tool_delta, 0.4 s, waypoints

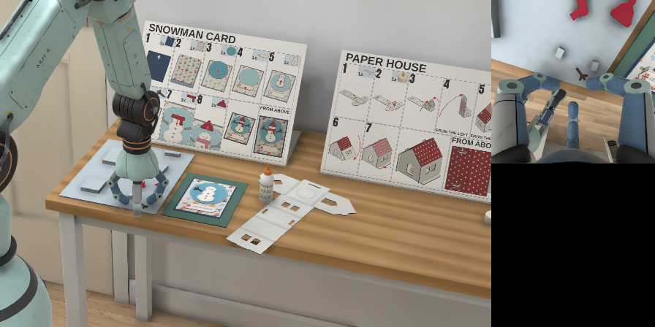R -182 998 1496, 0 100 0, 91 0 -42, 43, tips 0 -30 133, 26 15 133, -25 15 133. Base. Camera 1014, 3 50 86, 100 -5 0

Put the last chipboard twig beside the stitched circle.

R515503486500500500499t500500501i499500500m500500500 B500500500
